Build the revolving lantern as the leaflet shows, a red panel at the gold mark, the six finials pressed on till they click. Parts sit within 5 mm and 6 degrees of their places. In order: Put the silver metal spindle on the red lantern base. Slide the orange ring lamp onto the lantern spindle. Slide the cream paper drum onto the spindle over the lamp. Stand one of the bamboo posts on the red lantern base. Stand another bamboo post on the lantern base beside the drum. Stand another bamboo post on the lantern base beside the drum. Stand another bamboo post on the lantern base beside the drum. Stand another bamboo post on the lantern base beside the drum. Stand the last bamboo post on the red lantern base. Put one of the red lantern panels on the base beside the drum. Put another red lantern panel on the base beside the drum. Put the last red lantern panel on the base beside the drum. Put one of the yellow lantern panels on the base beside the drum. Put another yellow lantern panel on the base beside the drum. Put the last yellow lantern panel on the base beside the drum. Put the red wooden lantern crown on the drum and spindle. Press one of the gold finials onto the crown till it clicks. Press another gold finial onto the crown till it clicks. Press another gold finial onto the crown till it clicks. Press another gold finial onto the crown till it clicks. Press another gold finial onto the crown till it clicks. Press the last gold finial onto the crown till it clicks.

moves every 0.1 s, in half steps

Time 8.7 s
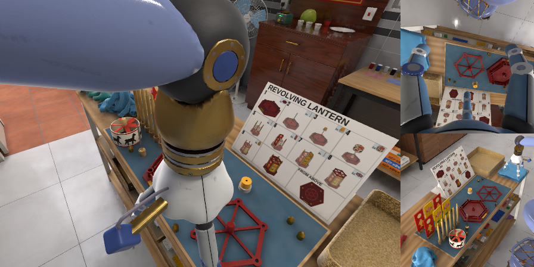C538 R501573288500600500468500595142t500418647i571541647m429541647e433495246

hold
R500494500
R500480500e500482500
R500464500e500464500
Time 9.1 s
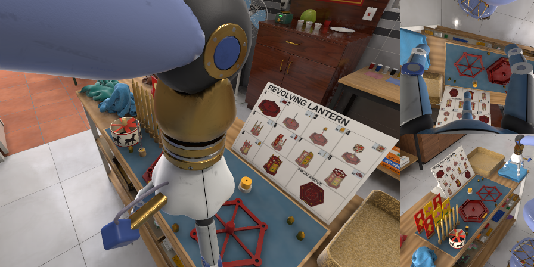C538 R501570288500600500468500595142t500418647i571541647m429541647e432494246

R500452500e500456500
R500450500e500458500
R500454500e500458500
R500458500e500458500
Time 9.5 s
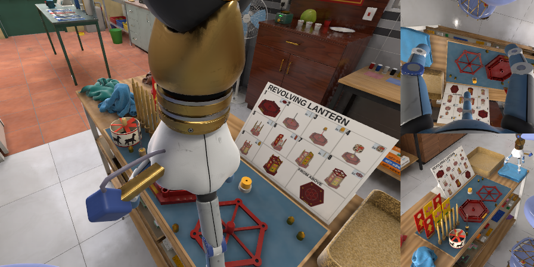C538 R501560288500600500468500595142t500418647i571541647m429541647e432485246

R500466500e500458500
R500482500e503470501
hold
hold
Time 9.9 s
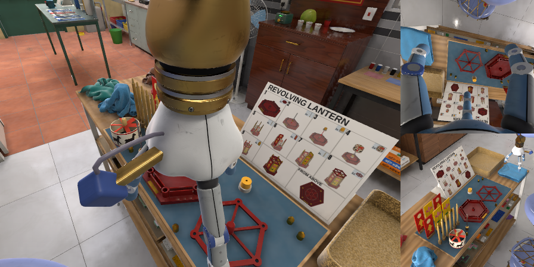C538 R501557288500600500468500595142t500418647i571541647m429541647e433478246

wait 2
Rt500502500i499499500m501499500
R500498500t500507500i494497500m506497500
Rt500512500i490494500m510494500
Rt500511500i490495500m510495500
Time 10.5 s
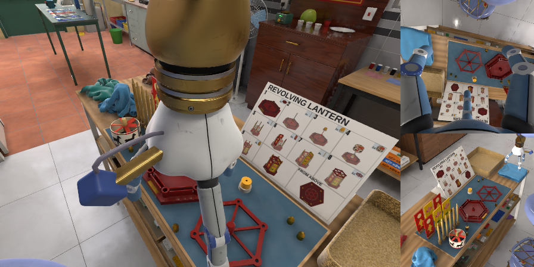C538 R501557288500600500468500595133t500426647i564537647m436537647e433479246

Rt500508499i491495499m509495499
Rt500506500i491495500m509495500
Rt500505500i491494500m509494500
Rt500506500i490494500m510494500
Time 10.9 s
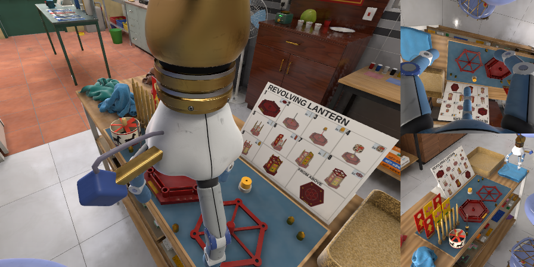C538 R501557288500600500468500595109t500435647i553531647m447531647e433479246

Rt500507500i490494500m510494500
Rt500508500i490494500m510494500 B500504502
Rt500508500i490494500m510494500 B501510504
R499498503t500508500i490494500m510494500 B502516506
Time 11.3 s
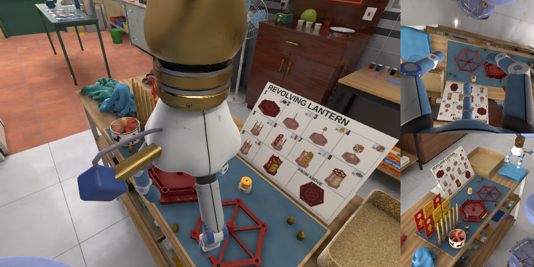C538 R500557290500600500467500594084t500445647i541523647m459523647e432479248

Rt500508500i489494500m511494500 B502521508
Rt500508500i489494500m511494500 B503527511
Rt500511500i489494500m511494500 B503532513
Rt500512500i489494500m511494500 B504538515
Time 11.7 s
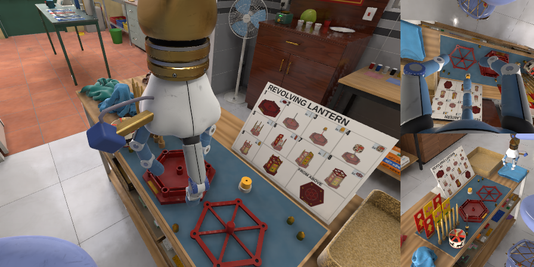C538 R496556304500600500464500593057t500456647i528516647m472516647e429479259

Rt500512500i489494500m511494500 B504542517
Rt500512500i490494500m510494500 B505546519
Rt500512500i495497500m505497500 B505550520
Rt500512500i497498500m503498500 B505552521
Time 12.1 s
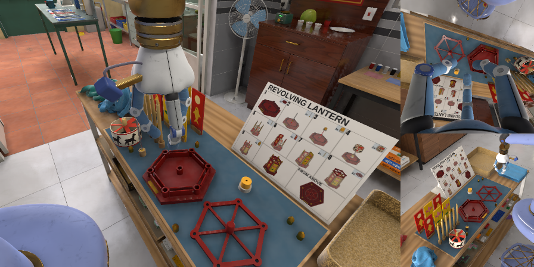C538 R488556327500600500459500591029t500471647i517510647m483510647e423479279

Rt500505500i497498499m503498499 B504554522
Rt500508496i487492493m513492493 B505556523
Rt500503500i499500500m501500500 B505556523
Rt500505499i495497498m505497498 B505556523
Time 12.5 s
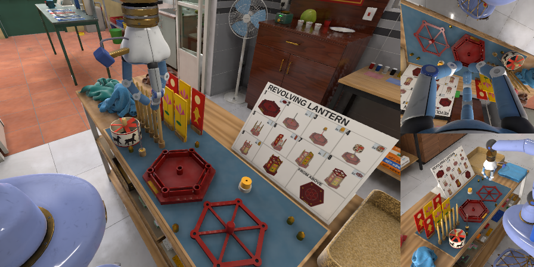C538 R476556355500600500453500588011t500481645i509505644m491505644e414479302

Rt500512495i488493492m512493492 B505556522
Rt500501501i504502502m496502502 B505555522
Ri508505504m492505504 B505553521
B505550520
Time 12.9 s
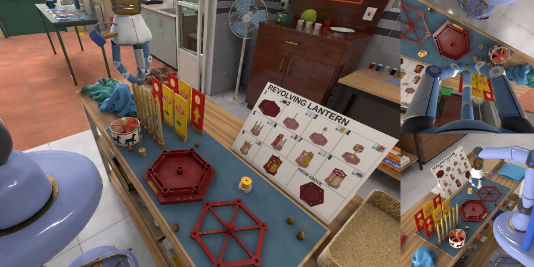C538 R462556381500600500447500585011t500484646i511506645m489506645e404479325

B505547519
B504544518
B503539516
B503534514
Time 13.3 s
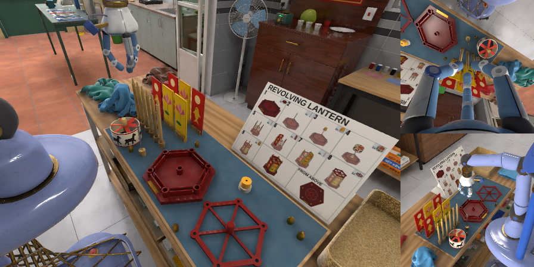C538 R449556402500600500443500582019t500482647i515509647m485509647e395479342

B503529511
B503523509
R501500497 B502517507
B501511505
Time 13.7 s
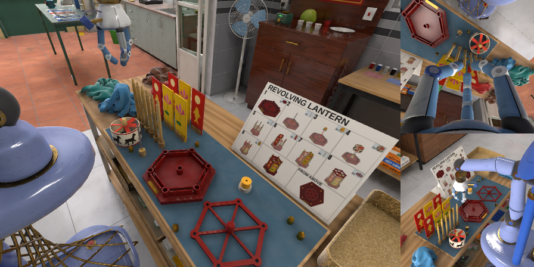C538 R442556413500600500441500580019t500482647i515509647m485509647e390479352

hold
hold
hold
hold
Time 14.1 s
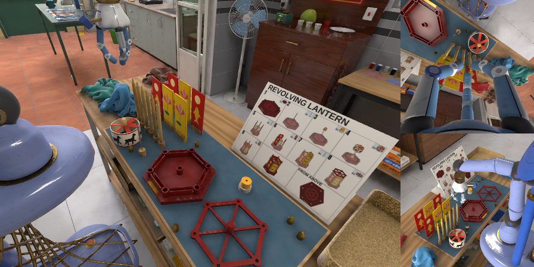C538 R441556414500600500440500580019t500482647i515509647m485509647e389479353

hold
R506524494
R513550487
R517576482
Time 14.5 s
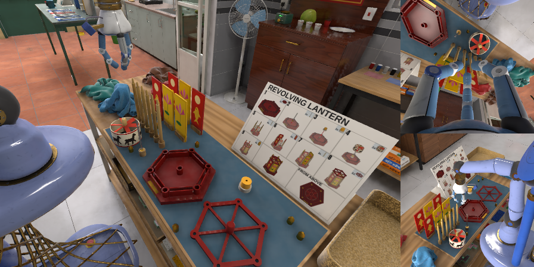C538 R443562413500600500440500580019t500482647i515509647m485509647e390479354

R520592479500502500500
R524598476
R523600474
R524600476
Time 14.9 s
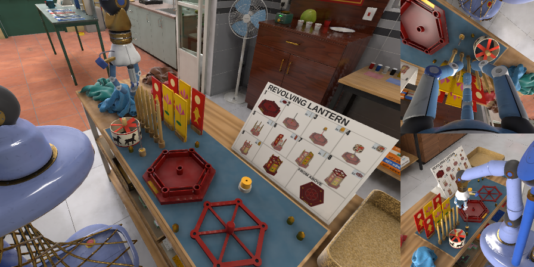C538 R447582408499600500441500581019t500482647i515509647m485509647e396479359

R522592476
R517572482499502498500
R510550486
R504524494
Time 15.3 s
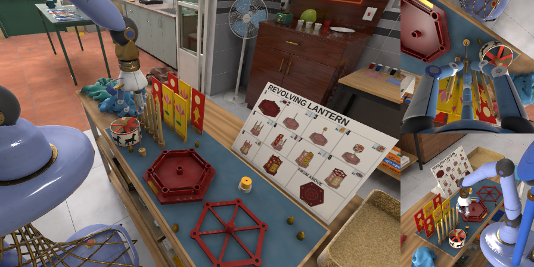C538 R451598404500600500442500581019t500482647i515509647m485509647e404482365

R501508497
hold
hold
R494522489
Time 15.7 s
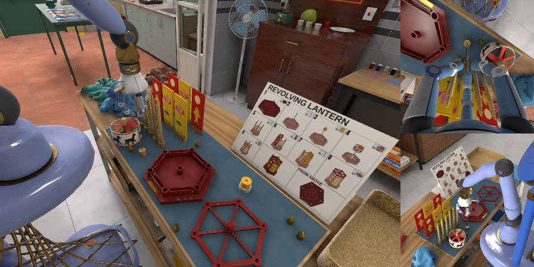C538 R451599403500600500442500581019t500482647i515509647m485509647e404482365

R489548478
R493564483502500499500
R496570495
R500564500
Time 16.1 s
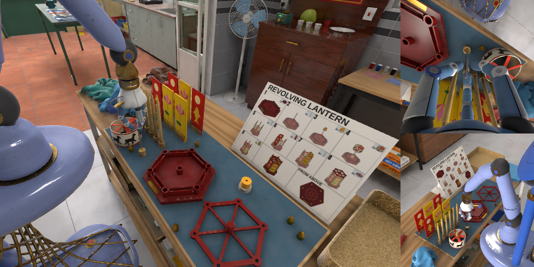C538 R450612400500600500442500581019t500482647i515509647m485509647e410484369

R500554500t500503500i497498500m503498500
R499540498t500505500i496497500m504497500
R500526500t500505500i495497500m505497500
R500510500t500505500i495497500m505497500
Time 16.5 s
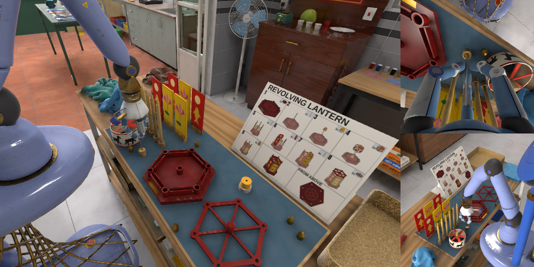C538 R450621400500600500442500581011t500487647i512507647m488507647e417488374

Rt500505500i495497500m505497500
Rt500505500i495497500m505497500
R500500500t500502500i495497500
Rt500504497i494497496m506496496
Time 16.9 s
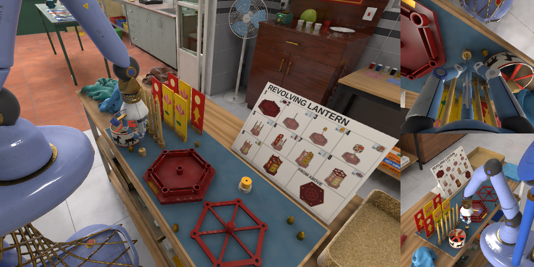C538 R450621400500600500442500581003t500490648i508504648m492505648e417488374

Rt500509495i489494492m512493492
Rt500513492i485491488m516491488
Rt500512493
R500496500i486492490m515492490
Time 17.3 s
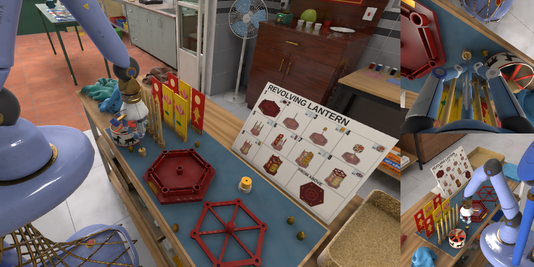C538 R449622400500600500442500581000t500491646i507504646m493504646e417488375

R500488500
R500476500i486492491m514491491
R500460500
R501450497
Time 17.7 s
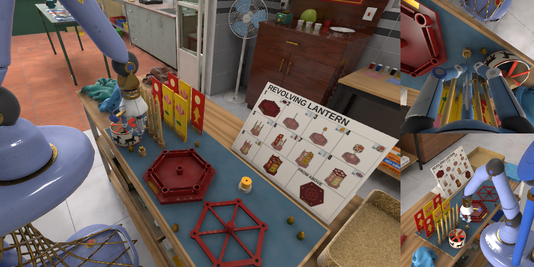C538 R450617401501600500442500581000t500491646i507504646m493504646e413486372

R511450490500502500500
R525456481
R546468468499502503500
R566482456
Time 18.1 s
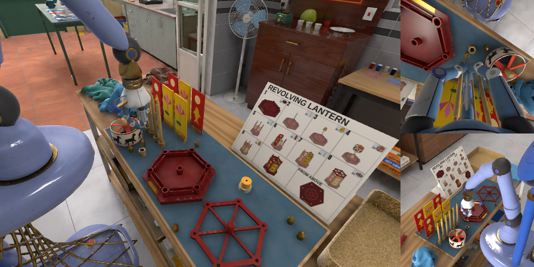C538 R455607397500600501443500582000t500491646i507504646m493504646e410483366

R576494448498502501500
R578498448
R577502446500502500500
R580506447500504500500
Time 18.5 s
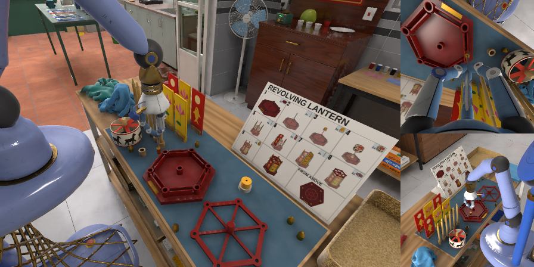C538 R471607386499600500444499583000t500491646i507504646m493504646e418486364

R576508448
R567508453499502498500
R552508464
R536506476
